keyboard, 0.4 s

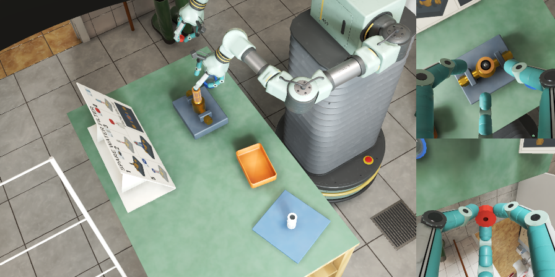R -222 1376 1329, -48 87 -15, -88 -46 15, 22, tips 0 -19 146, 17 10 146, -16 9 146. L -144 1391 1120, -55 84 1, -41 -27 87, 55, tips 0 36 147, 31 -18 146, -31 -18 146. Camera 1603, -7 84 53, 100 9 0

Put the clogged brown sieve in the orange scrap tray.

R> x15 L> a12 f35
